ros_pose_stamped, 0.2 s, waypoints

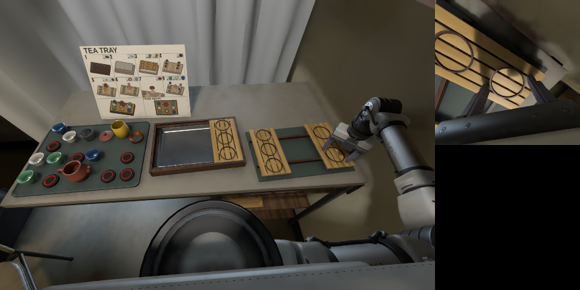R 573 -485 42, 1 0 -100, -67 -75 0, 78. Base. Camera 242 -4 606, 58 -4 -82, -6 -100 0
pose: {position: {x: 0.5730, y: -0.4845, z: 0.0420}, orientation: {x: 0.934, y: -0.356, z: 0.003, w: 0.001}}
gripper: {position: 0.0779}
base: {forward: 0.0000, left: 0.0000, turn_left: 0.000}

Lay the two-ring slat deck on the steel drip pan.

pose: {position: {x: 0.5732, y: -0.4843, z: 0.0410}, orientation: {x: 0.934, y: -0.356, z: 0.003, w: 0.001}}
gripper: {position: 0.0579}
base: {forward: -0.0001, left: -0.0001, turn_left: 0.000}
